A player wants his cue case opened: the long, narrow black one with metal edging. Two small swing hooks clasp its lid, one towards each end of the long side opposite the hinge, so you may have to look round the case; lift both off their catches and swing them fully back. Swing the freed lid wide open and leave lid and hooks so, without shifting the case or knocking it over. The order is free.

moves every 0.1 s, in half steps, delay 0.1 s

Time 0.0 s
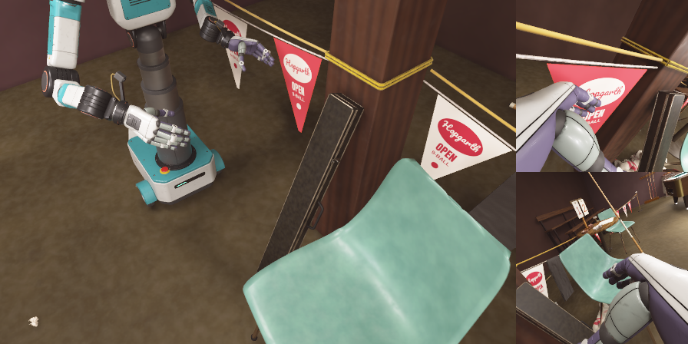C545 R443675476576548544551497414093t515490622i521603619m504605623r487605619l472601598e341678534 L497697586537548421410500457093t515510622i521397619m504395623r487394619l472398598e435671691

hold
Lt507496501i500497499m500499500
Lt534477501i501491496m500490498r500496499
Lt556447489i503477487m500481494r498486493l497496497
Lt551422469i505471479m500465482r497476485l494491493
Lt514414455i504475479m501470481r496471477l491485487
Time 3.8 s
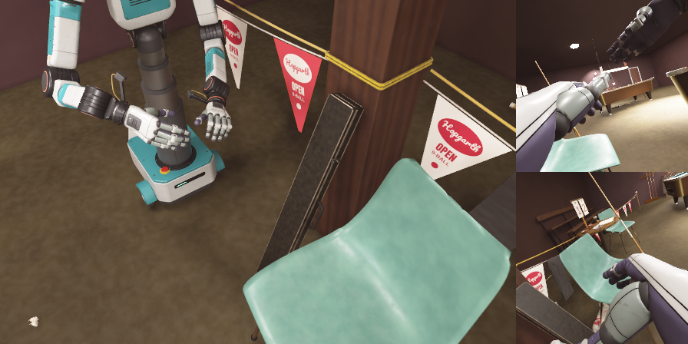C545 R443675476576549544552497414093t515490622i521603619m504605623r487605619l472601598e342678533 L455716501479567429471566570000t565404580i524411610m505407616r486413611l467423596e453693633

R500498500 L518582456551520448500e527484413
L540568467550512447500e525478416
L560552477547506448500e523474422
R499500502 L573534482543500450500e521472428
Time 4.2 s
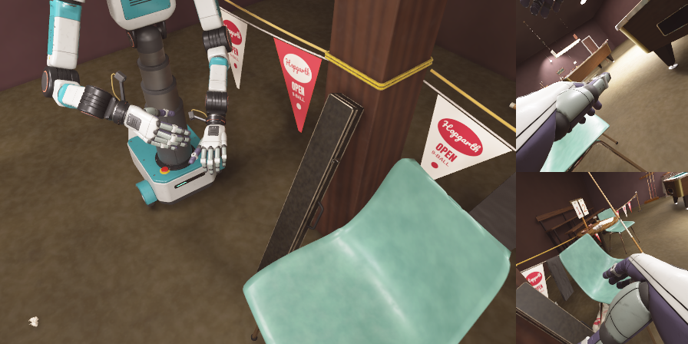C545 R443675476576548544551497414093t515490622i521603619m504605623r487605619l472601598e341678533 L461738492507594467507533594000t565404580i524411610m505407616r486413611l467423596e461687609

L582518487537494450500e520472437
L586500489532490454500e516470442
L580486493527488458500e513470450
L575478494522488461500e512474457
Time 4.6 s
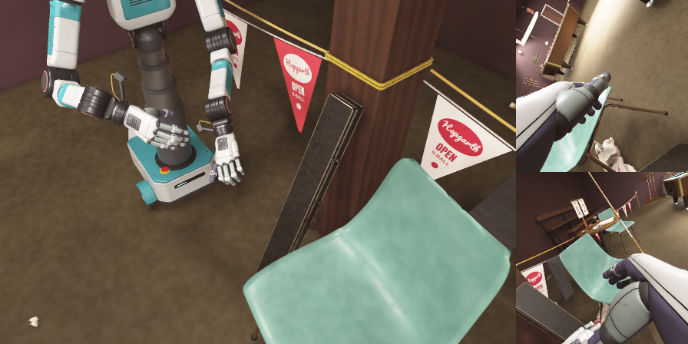C545 R443675476576548544551497414093t515490622i521603619m504605623r487605619l472601598e341678534 L478741490538592492509505599000t565404580i524411610m505407616r486413611l467423596e464683598

L565474496516490465500e509478464
L554474498512490471500e506480472
R500498500 L541476498508492479500
L527482500505494486500
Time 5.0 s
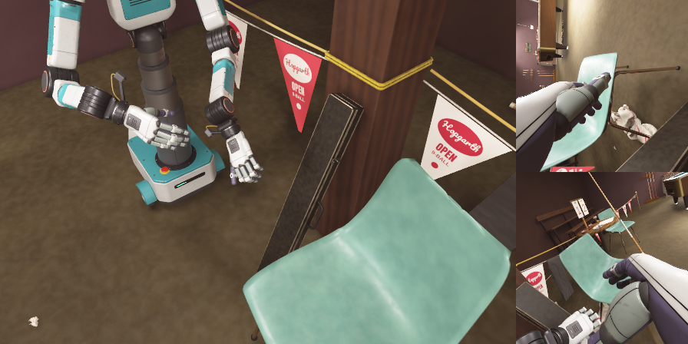C545 R443675476576548544551497414093t515490622i521603619m504605623r487605619l472601598e341678534 L495735490562578509499489599000t565404580i524411610m505407616r486413611l467423596e466676589

L514490501503496492500
hold
hold
hold
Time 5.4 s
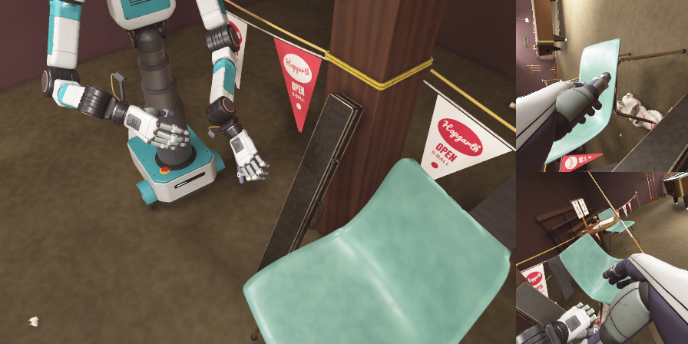C545 R443675476576548544551497414093t515490622i521603619m504605623r487605619l472601598e341678533 L498733490566574512496487599000t565404580i524411610m505407616r486413611l467423596e467676588

hold
R500504500 L500506500
R500514500e497512498 L499514502e497518500
R499522502e494522495 L499520502e496532502
R500528500e494530495 L499530502e498540503
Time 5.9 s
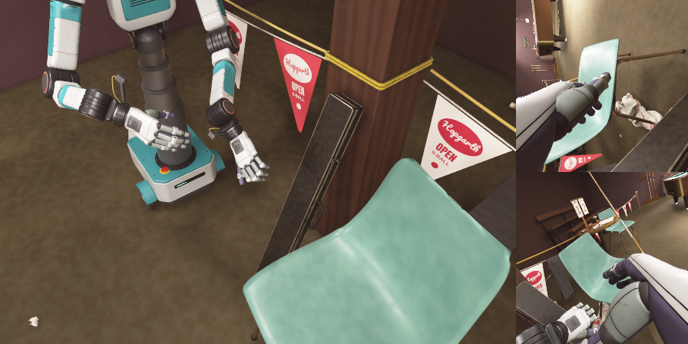C545 R443679476576548544552497414093t515490622i521603619m504605623r487605619l472601598e341681533 L498736490565575513496487599000t565404580i524411610m505407616r486413611l467423596e466679588

R500532500e496534495 L498532499e497542500
R500540500e495540496 L499542502e497546500
R500548500e497542498 L500548500e497548500
R499552502e496544499 L500552500e496548499
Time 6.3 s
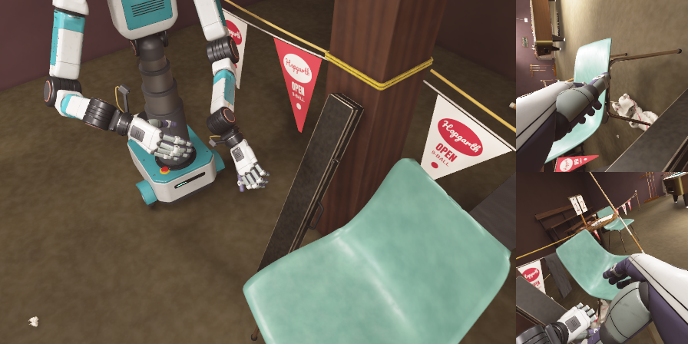C545 R443686475576548544551497414093t515490622i521603619m504605623r487605619l472601598e340687533 L498744490565575512496487599000t565404580i524411610m505407616r486413611l467423596e465686588

R499544502502500501500e497542498 L500544500e497548500
R500540500e496540495 L499540502e500548500
R500538500e496540495 L499540502500500500500e502548501
R500540500e497542498 L502542501e502548501
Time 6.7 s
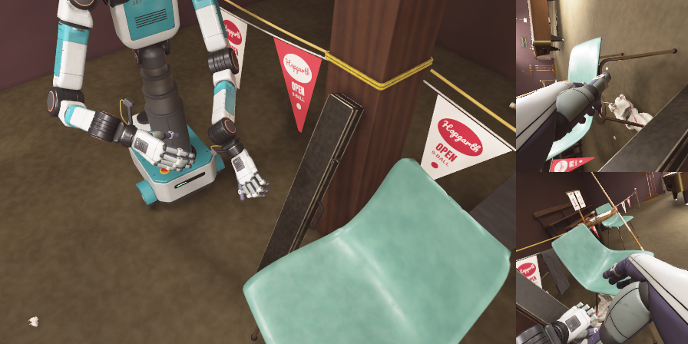C545 R443698476575549544551498414093t515490622i521603619m504605623r487605619l472601598e339698532 L497756490565575512496487599000t565404580i524411610m505407616r486413611l467423596e465700588

R500538500e496540495 L502536501e502548501
R500538500e495540496 L500538500e502548501
R499538502e495540496 L500538500e500548500
R500540500e495540496 L500540500e500548500
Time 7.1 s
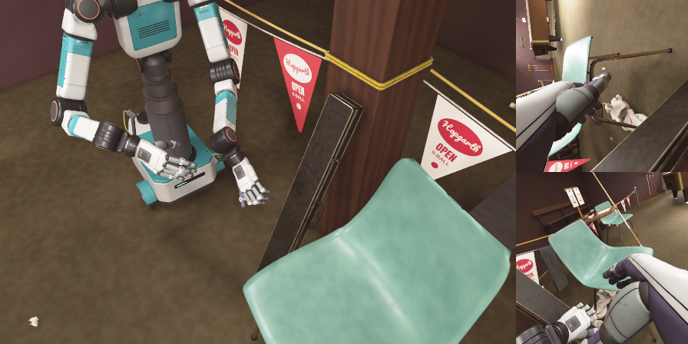C545 R443707476575549544551498414093t515490622i521603619m504605623r487605619l472601598e338708531 L498765490565575512496487599000t565404580i524411610m505407616r486413611l467423596e465711589

R500540500e496540495 L499540502502500501500e500548500
R500538500e496542495 L499538502e502548501
R499540502e497542498 L500538500e502550501
R499540502e495542496 L500540500e500550503
